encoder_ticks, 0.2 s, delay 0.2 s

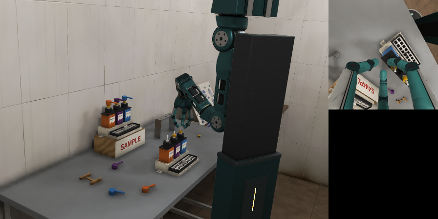R joints -17 -8 134 -33 -100 -136, 342 21 174, 0 0 -100, -77 64 0, 25, tips 0 -21 153, 18 10 153, -18 11 153. Torso joints 836. Base. Camera -993 894 702, 83 -48 -28, -48 -87 6
1850,1955,3578,1671,912,497,25,0,-21,153,18,10,153,-18,11,153,836,0,0,2048

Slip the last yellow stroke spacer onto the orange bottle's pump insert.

2033,2078,3352,1718,1042,478,29,0,-23,153,19,11,153,-20,12,153,836,0,0,2048
